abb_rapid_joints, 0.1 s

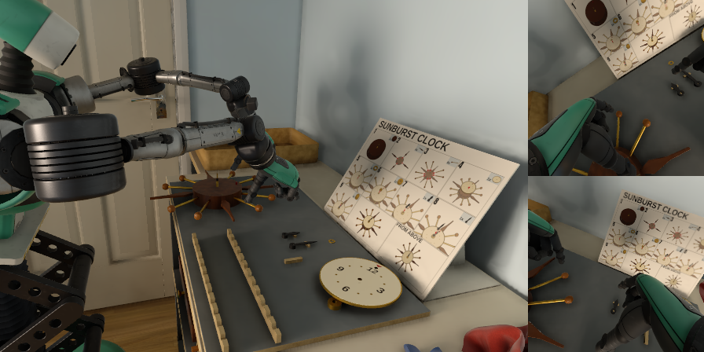R joints 124 55 -111 103 84 -47 59, 602 -151 116, -4 35 -93, 100 1 -5, 72, tips 15 -12 123, 15 105 124, 6 43 74, -10 40 66, -22 39 59. L joints 120 22 -102 79 90 -73 63, 606 19 124, -27 -10 -96, -96 -5 28, 72, tips 15 12 123, 15 -105 124, 7 -44 74, -10 -40 66, -21 -39 60. Torso joints 163. Base. Camera 331 -893 457, 30 89 -34, 95 -31 3
T_ROB_R: MoveAbsJ [123.9,55.4,-110.9,103.5,84.4,-47.0,59.4], vmax, fine, tool0;
T_ROB_R: g_MoveTo 71.6;
T_ROB_R: Set_thumb [15.2,-12.3,123.0];
T_ROB_R: Set_index [14.9,105.3,123.8];
T_ROB_R: Set_middle [6.0,43.3,74.0];
T_ROB_R: Set_ring [-9.9,40.2,66.0];
T_ROB_R: Set_little [-21.6,38.9,59.4];
T_ROB_L: MoveAbsJ [119.8,21.9,-102.2,79.3,90.1,-73.0,63.2], vmax, fine, tool0;
T_ROB_L: g_MoveTo 71.6;
T_ROB_L: Set_thumb [15.2,12.0,123.0];
T_ROB_L: Set_index [15.1,-105.5,123.5];
T_ROB_L: Set_middle [6.6,-43.7,74.3];
T_ROB_L: Set_ring [-9.8,-40.2,65.9];
T_ROB_L: Set_little [-20.9,-39.1,59.8];
Set_torso [163.2];
Set_base [0.0,0.0,0.0];

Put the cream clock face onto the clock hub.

T_ROB_R: MoveAbsJ [113.7,54.4,-101.7,85.1,108.7,-46.7,21.2], vmax, fine, tool0;
T_ROB_R: g_MoveTo 71.0;
T_ROB_R: Set_thumb [15.2,-12.5,123.5];
T_ROB_R: Set_index [14.9,105.3,124.0];
T_ROB_R: Set_middle [5.9,43.3,73.3];
T_ROB_R: Set_ring [-9.9,40.3,65.5];
T_ROB_R: Set_little [-21.4,38.9,59.5];
T_ROB_L: MoveAbsJ [120.4,21.8,-103.7,85.4,82.8,-65.7,82.5], vmax, fine, tool0;
T_ROB_L: g_MoveTo 71.5;
T_ROB_L: Set_thumb [15.0,11.8,123.3];
T_ROB_L: Set_middle [6.6,-43.8,73.7];
T_ROB_L: Set_ring [-9.9,-40.1,65.7];
T_ROB_L: Set_little [-20.7,-39.1,59.9];
Set_base [0.0,-0.1,0.0];
